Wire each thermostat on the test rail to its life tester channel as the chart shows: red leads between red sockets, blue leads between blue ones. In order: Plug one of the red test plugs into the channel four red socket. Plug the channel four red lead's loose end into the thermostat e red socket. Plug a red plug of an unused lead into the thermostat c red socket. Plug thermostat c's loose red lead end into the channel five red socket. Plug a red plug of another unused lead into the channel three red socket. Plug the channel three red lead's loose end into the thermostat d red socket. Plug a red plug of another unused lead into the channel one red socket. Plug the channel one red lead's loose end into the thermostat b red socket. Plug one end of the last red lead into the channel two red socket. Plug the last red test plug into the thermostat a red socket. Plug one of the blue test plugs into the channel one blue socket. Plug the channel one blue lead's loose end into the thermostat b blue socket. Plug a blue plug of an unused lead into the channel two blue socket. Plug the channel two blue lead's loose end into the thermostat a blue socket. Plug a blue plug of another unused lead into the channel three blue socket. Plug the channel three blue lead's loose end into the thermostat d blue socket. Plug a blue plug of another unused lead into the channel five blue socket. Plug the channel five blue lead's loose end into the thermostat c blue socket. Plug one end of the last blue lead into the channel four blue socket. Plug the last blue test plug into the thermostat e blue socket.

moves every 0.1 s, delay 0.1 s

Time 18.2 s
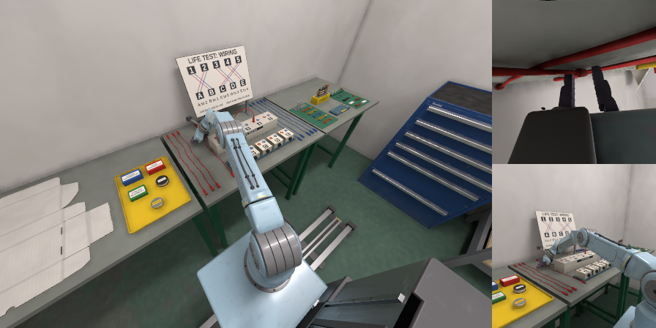C548 R420661449429570499502500400019e487598379

hold
hold
hold
hold
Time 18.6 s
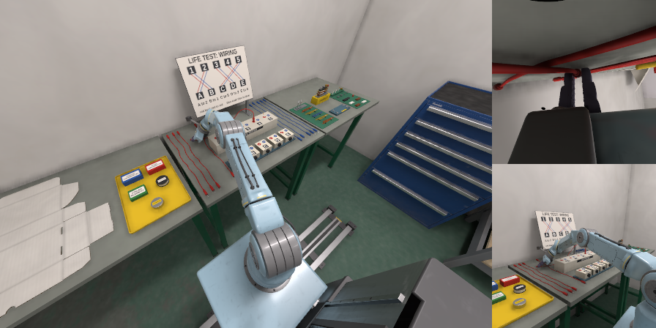C548 R420661449429570499502500400010e487599379

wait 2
R505491501
R512478501
R520464501502498500500
R526460500505496499500e521465495
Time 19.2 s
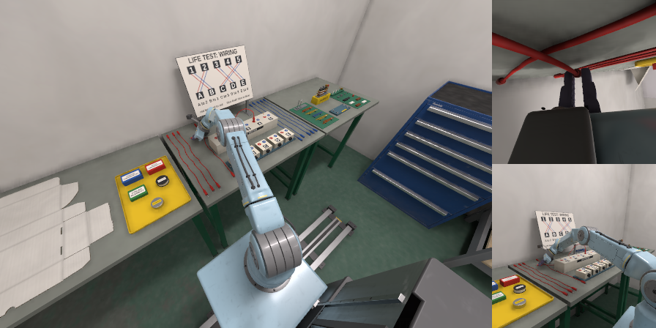C548 R424654449429570499502501400010e490591378

R532457500510494499500
R538455501516490498500
R542460501520487497500
R545468501523485496500
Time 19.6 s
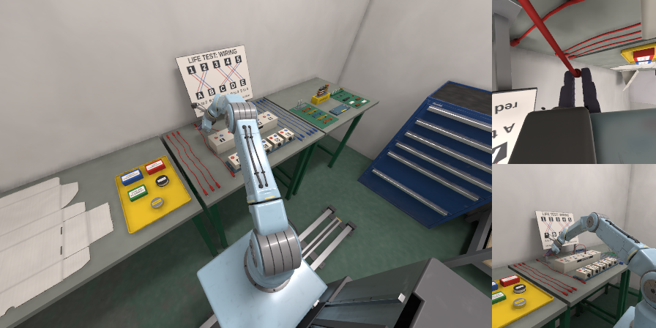C548 R439635450430572505514520403010e503572374

R548477501524485495500
R547484501524485494500
R545491501523484493500
R545495501523484492500
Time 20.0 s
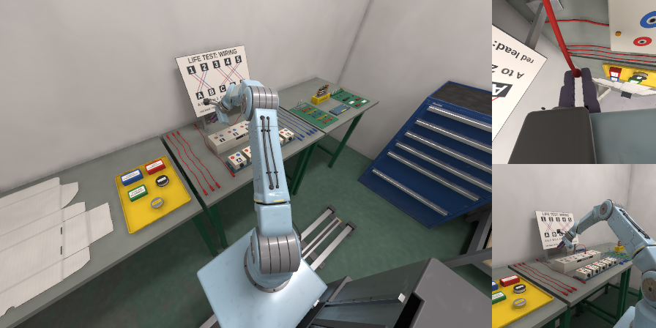C548 R459626450434573516538551422010e517560368

R544497501523484491500
R541498501523484491500
R541499501522484490500
R543498501522484489500
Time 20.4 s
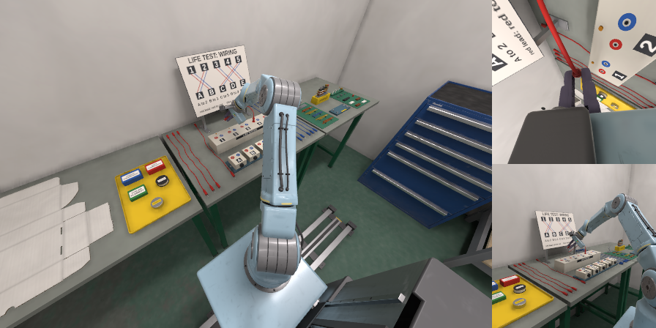C548 R479625450439574527561566456010e530555363

R542498501522484489500
R543498501522484488500
R543498501521484487500
R543499501521484487500
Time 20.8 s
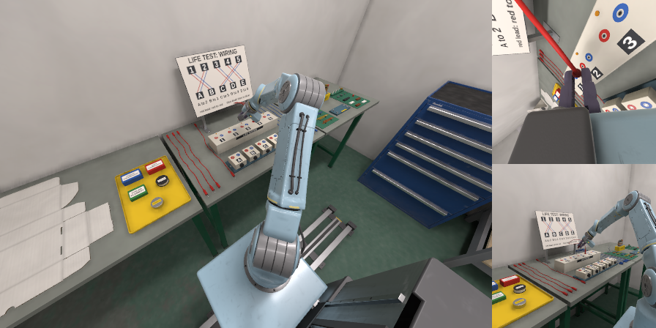C548 R498624451444574537579561495010e543553359

R546500501520484486500
R548500501519484485500
R550500500519485485500
R554500501519485484500
